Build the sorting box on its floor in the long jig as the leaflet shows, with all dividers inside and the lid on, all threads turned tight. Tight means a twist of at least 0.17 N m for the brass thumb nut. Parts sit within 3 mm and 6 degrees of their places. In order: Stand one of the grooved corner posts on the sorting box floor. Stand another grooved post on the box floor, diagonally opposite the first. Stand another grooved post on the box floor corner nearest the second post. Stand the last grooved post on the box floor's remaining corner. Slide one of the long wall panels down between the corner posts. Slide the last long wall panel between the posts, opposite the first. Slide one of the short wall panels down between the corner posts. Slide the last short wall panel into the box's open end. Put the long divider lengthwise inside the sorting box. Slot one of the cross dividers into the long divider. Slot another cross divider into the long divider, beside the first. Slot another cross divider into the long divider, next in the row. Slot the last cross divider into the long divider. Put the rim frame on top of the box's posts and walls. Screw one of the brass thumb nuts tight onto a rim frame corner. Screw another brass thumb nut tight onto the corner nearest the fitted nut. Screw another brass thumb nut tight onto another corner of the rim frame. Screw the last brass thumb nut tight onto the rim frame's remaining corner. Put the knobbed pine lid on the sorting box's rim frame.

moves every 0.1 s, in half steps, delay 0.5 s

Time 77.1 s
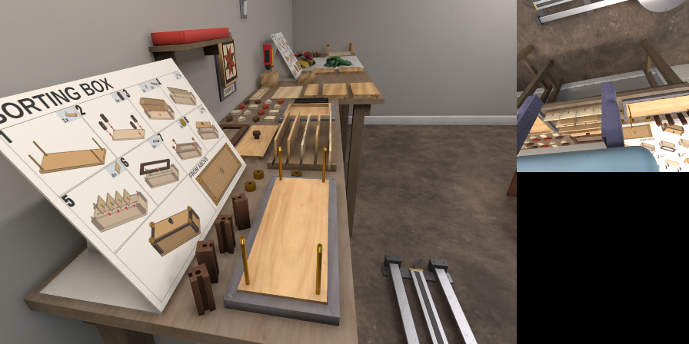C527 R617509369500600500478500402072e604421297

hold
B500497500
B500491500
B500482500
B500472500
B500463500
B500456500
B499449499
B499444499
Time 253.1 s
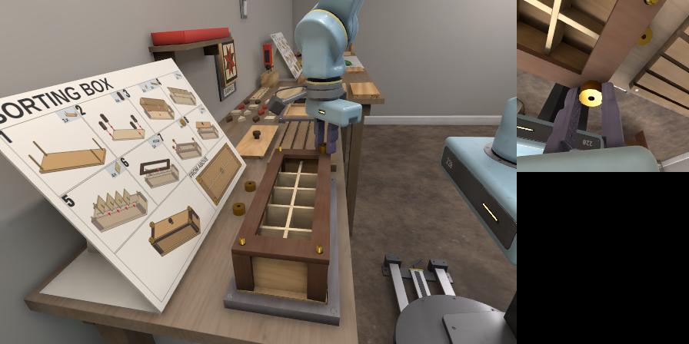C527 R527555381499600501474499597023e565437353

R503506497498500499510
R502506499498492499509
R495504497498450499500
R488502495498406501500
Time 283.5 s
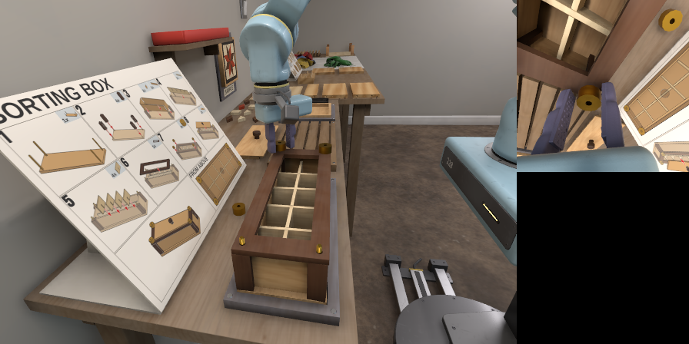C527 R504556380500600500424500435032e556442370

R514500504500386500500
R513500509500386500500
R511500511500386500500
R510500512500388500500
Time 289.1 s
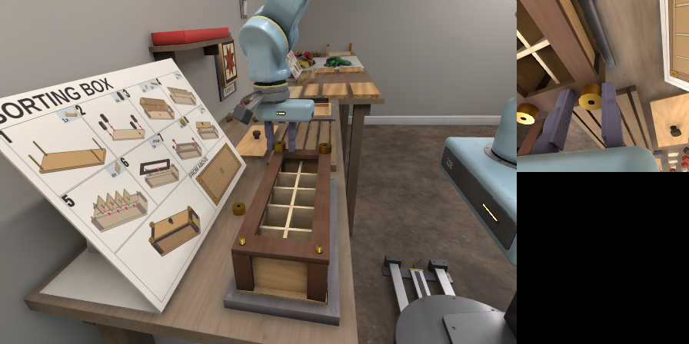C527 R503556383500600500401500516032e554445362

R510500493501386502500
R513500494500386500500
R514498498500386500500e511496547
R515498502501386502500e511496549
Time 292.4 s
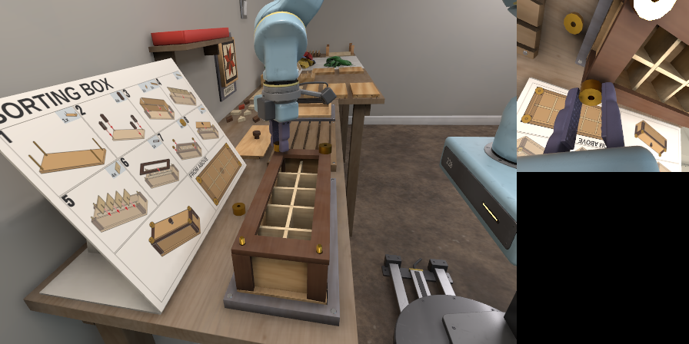C527 R507556380499600500524501403023e559441380

R495506504498612499500
R495506505498612499500
R497506505498612499500
R502506506498614499500
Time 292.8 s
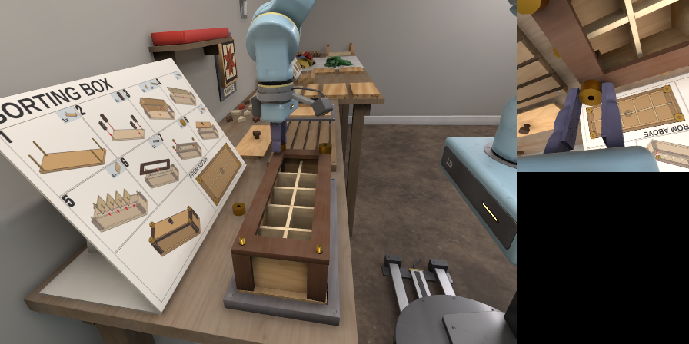C527 R505556381499600501442500418023e557442372

R504506505498614499500
R505506505498612499500
R509508502498612499500
R511508501497614497500
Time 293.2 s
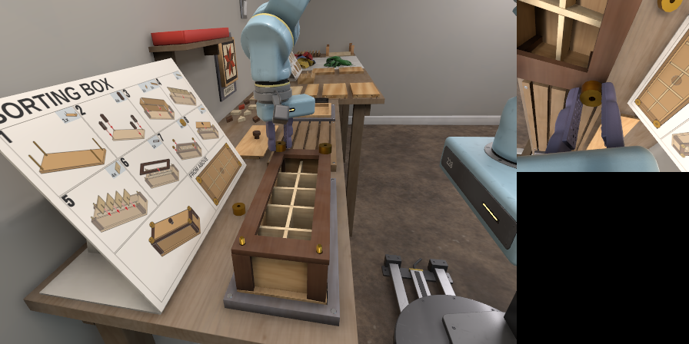C527 R504555383499600501400500491022e555443363

R512508499497612497500
R513508496497608497500
R511508495498568499500
R507508494498526499500
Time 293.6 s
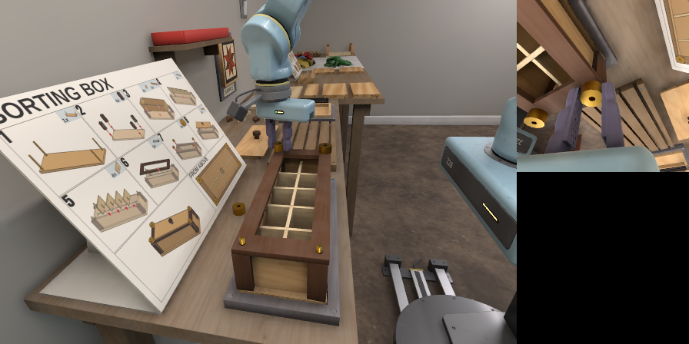C527 R504555385499600501428499570022e554446354

hold
hold
R503508497498498499510
R502508499498490499500
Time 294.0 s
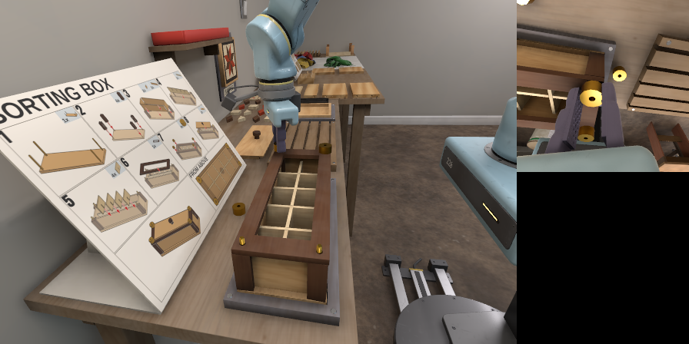C527 R506555386499600501500499600022e552449345

R497506497499450498500
R491502496500406500500
R485502492498386501500
R487500489498382501500
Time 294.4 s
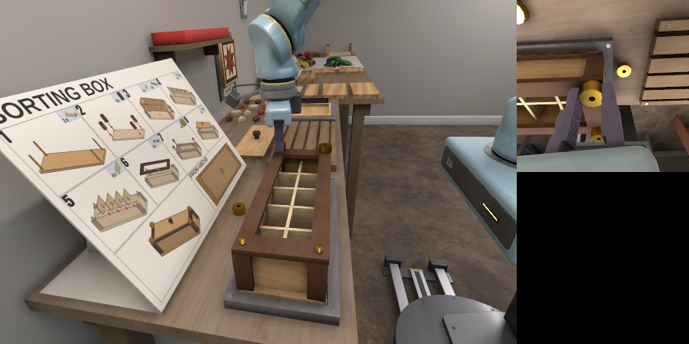C527 R506555386499600501506499600022e552450345

R490500488500384500500e508484552
R492500486500382500500e508486550
R494498485498382501500e508488543
R496498485499384502500
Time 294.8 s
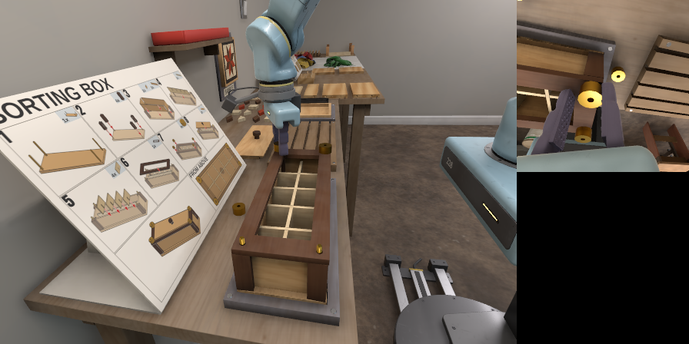C527 R505556386500600501460499592032e553447352

R501500487501386502500
R504500486500386500500
R507498488500386500500
R510498491501386502500
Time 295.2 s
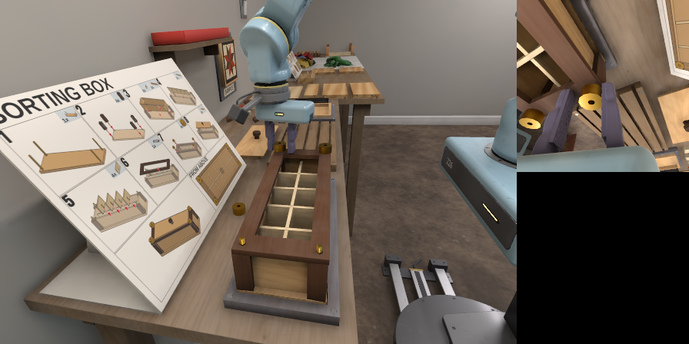C527 R503556383500600500404500527032e554445362

R512500492501386502500
R513500496500386500500
R515500500500386500500
R515500502501386502500
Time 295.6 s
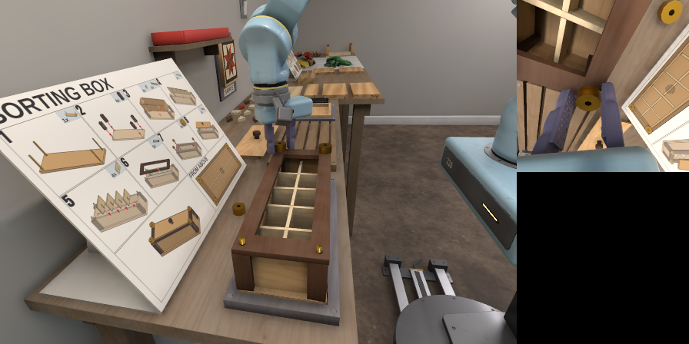C527 R504556380500600500418500442032e556443371

R514500504501386502500
R512500507500384500500
R511500511500386500500
R510500514501386502500
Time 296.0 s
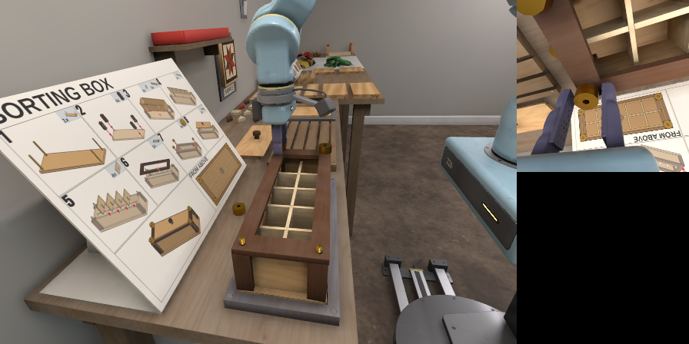C527 R506556379500600500492500400032e558441379

R506500515501386502500
R502500514500386500500
R496500514500390500500
R491500513500396500500
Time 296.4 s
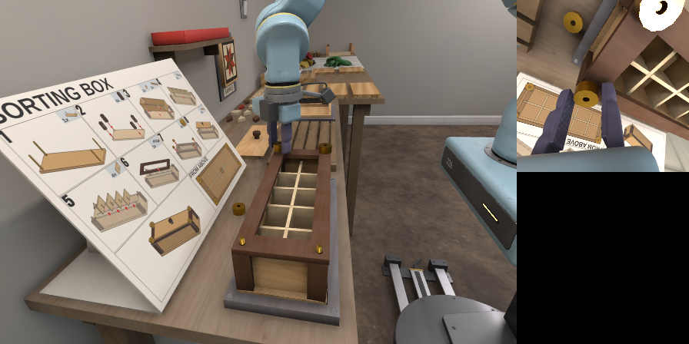C527 R509556380500600500572500431032e561442389

R494500508500434500500
R499500502500476500500
hold
hold
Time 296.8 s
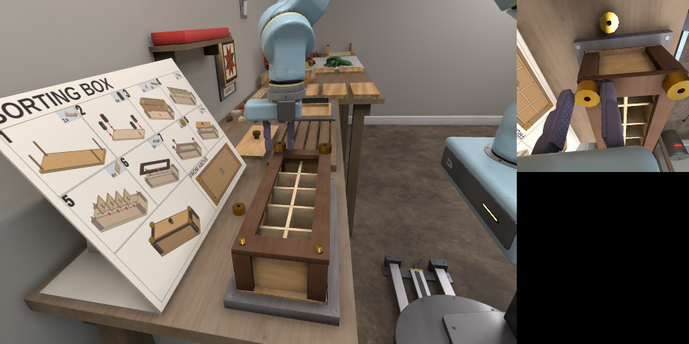C527 R510556383500600500599500511032e562444399

R501500498500512500468
R501500496500528500500
R502500491500562500500
R501500489500596500500
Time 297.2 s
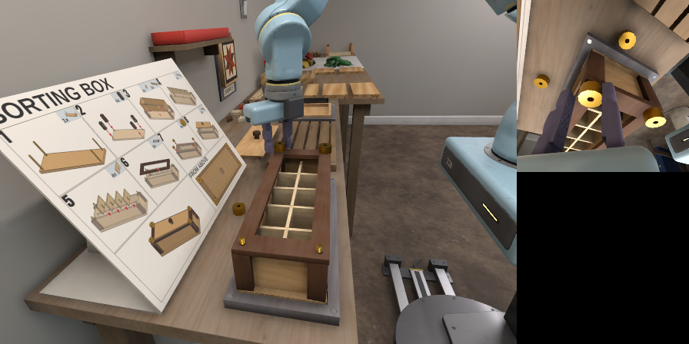C527 R509556384500600500587500549032e562445402

R501500487500612500500
R499500488500612500500
R497500488500612500500
R497500488498612501500
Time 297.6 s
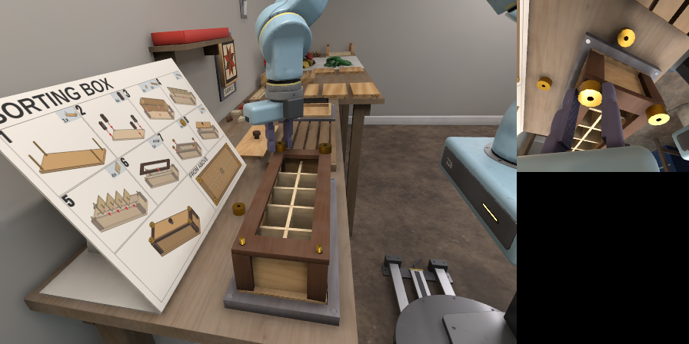C527 R510556383500600500594500535023e562444399

R495502491498612499500
R493502491498612499500
R492502494499612498500
R492502494499612498500
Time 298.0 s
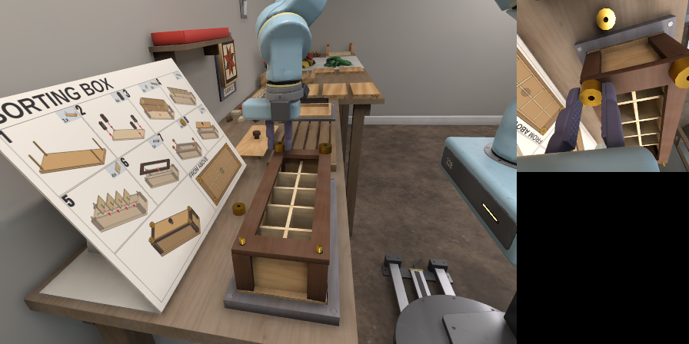C527 R509556381500600500588500453022e560442389

R493502496498612499500
R493502498498614499500
R494502500498612499500
R496502499498612499500
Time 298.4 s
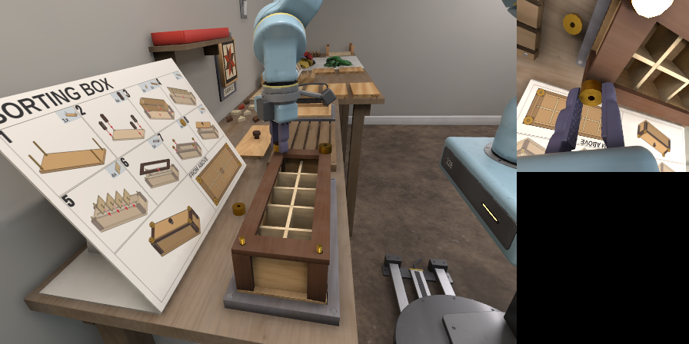C527 R507556380499600500522501402022e559441380

R496504501498614499500
R499504502498614499500
R501504502498612499500
R502504501498612499500
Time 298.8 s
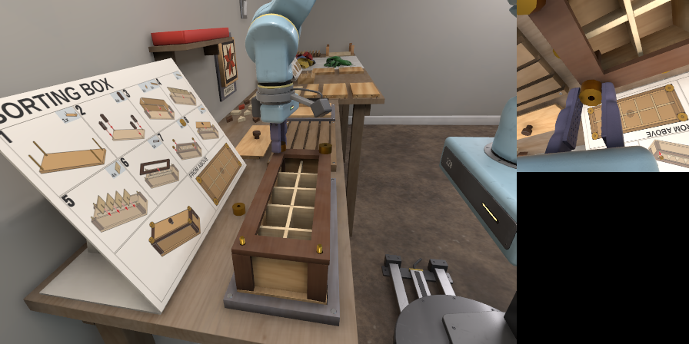C527 R505556381499600501440500420022e557442371

R504504501496612499500
R506504500496612499500
R508506500498614499500e492512465
R510506497498614499500
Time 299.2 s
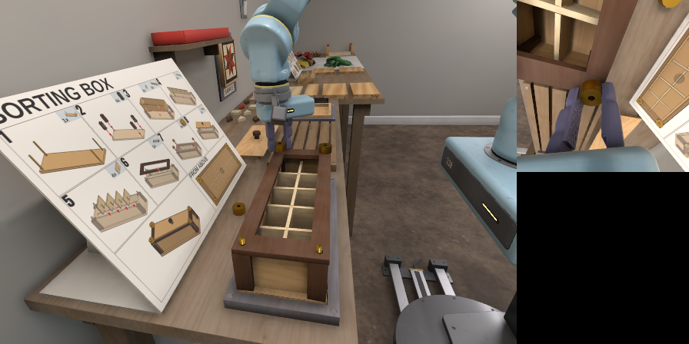C527 R504556383500600501400500493022e555444363

R509506495498612499500
R510506493498604499500
R507506494498564499500
R502506493498522499500
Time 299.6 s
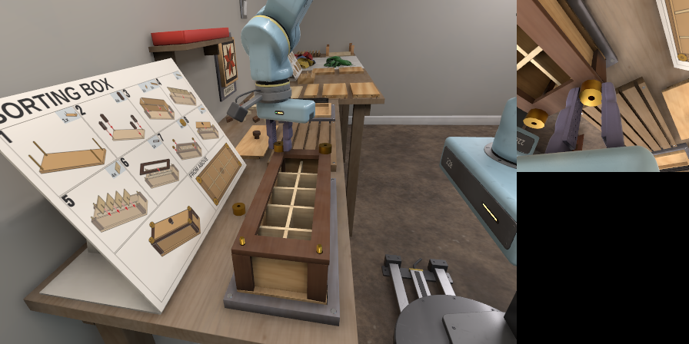C527 R505556385500600501430499571022e553446355

hold
hold
R501506496498498499510
R499506498498490499500
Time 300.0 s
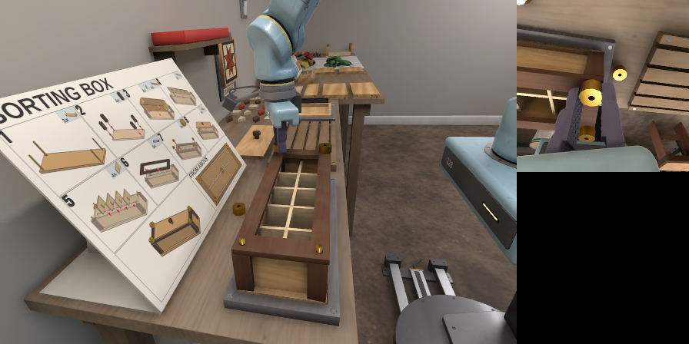C527 R507556386500600501501499600022e552449346

R495506497498450499500
R489502497498406501500
R486502494498386501500
R487500489498384501500
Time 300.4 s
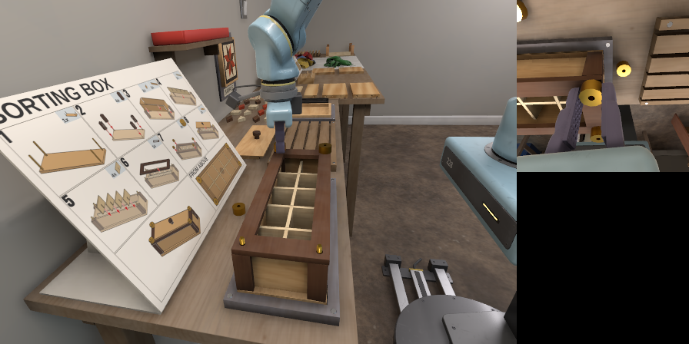C527 R507556386499600501506499600022e552449346

R490500488500384500500
R492500486501382502500
R496500485499384502500
R498498486498386501500
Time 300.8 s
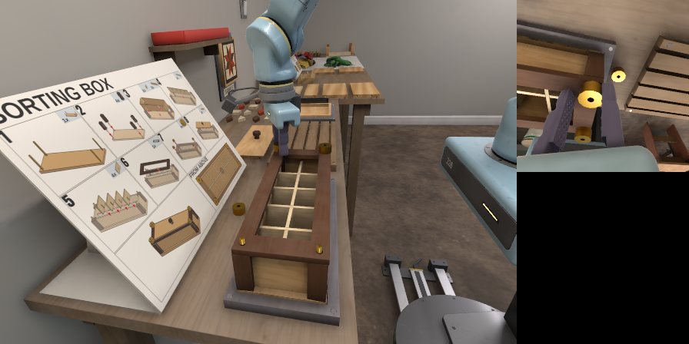C527 R505556386500600500460500592032e553447353

R501498487500386500500
R504500486501388502500
R509500489501388502500
R510498491501386502500
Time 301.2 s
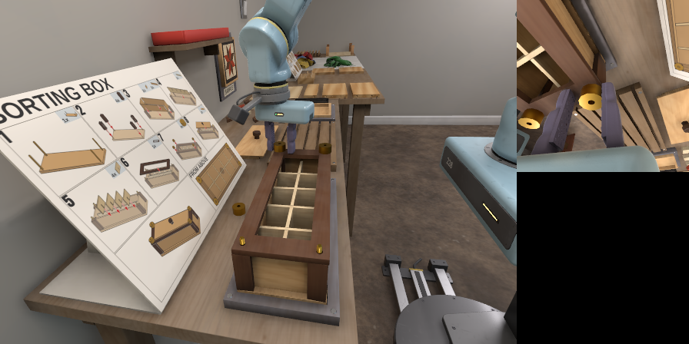C527 R503556383500600500403500526032e554444362

R510500493502386499500
R513500494502384499500
R514500498500384500500
R515498502501386502500
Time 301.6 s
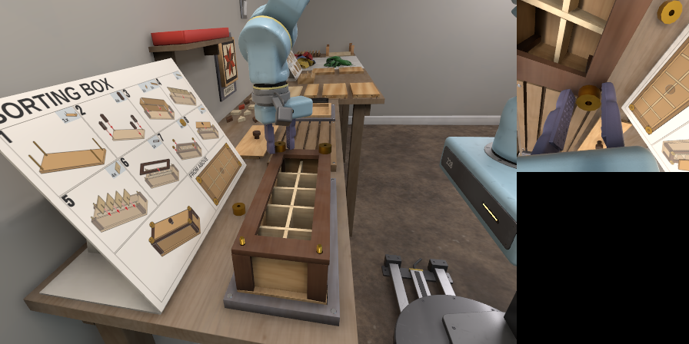C527 R504556380500600500418500443032e556442370

R514500506501388502500
R512500507500386500500
R511500511500386500500
R510500512500386500500
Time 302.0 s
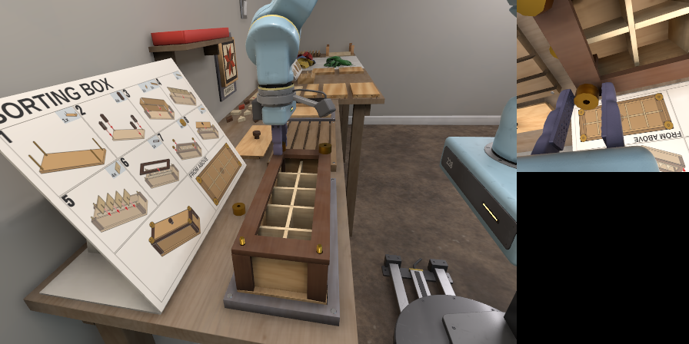C527 R506556378500600500493500400032e558441379

R506500515500386500500e509510556
R500500516500388500500
R496500516500390500500
R493500510500396500500
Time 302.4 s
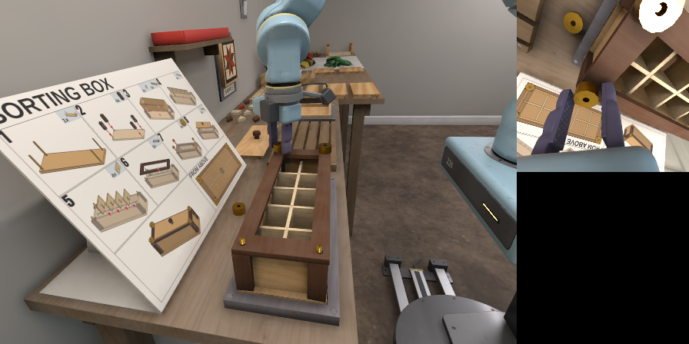C527 R509556380500600500572500430032e561441388

R493500506500434500500
R499500502500476500500
hold
R500500500
